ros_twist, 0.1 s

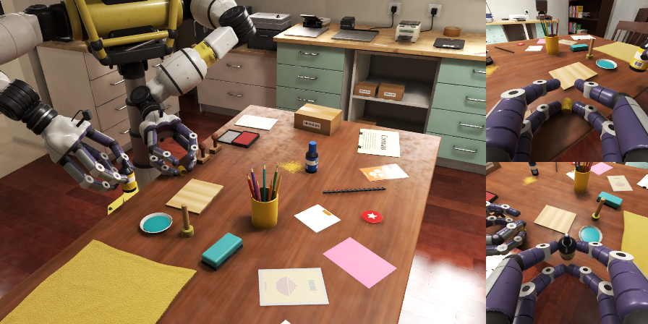R 916 -333 108, 36 58 -73, 85 -53 0, 34, tips 30 -29 235, 29 31 235, -29 11 229, -29 -12 229. L 835 -106 44, 92 2 -38, 2 -100 0, 30, tips 30 28 234, 29 -27 233, -29 -26 234, -29 26 234. Camera 1994 -514 739, -76 42 -50, 50 86 -3

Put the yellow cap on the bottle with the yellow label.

right_twist: {linear: {x: 0.000, y: 0.000, z: 0.000}, angular: {x: 0.00, y: 0.00, z: 0.00}}
right_gripper: {position: 0.020}
right_thumb: {thumb_x: 0.000, thumb_y: 0.000, thumb_z: 0.000}
right_index: {index_x: 0.000, index_y: 0.000, index_z: 0.000}
right_middle: {middle_x: 0.000, middle_y: 0.000, middle_z: 0.000}
right_ring: {ring_x: 0.000, ring_y: 0.000, ring_z: 0.000}
left_twist: {linear: {x: 0.004, y: -0.005, z: -0.003}, angular: {x: 0.00, y: 0.00, z: 0.00}}
left_gripper: {position: 0.013}
left_thumb: {thumb_x: 0.000, thumb_y: -0.108, thumb_z: -0.034}
left_index: {index_x: 0.000, index_y: 0.140, index_z: -0.053}
left_middle: {middle_x: 0.000, middle_y: 0.151, middle_z: -0.053}
left_ring: {ring_x: 0.000, ring_y: -0.142, ring_z: -0.053}
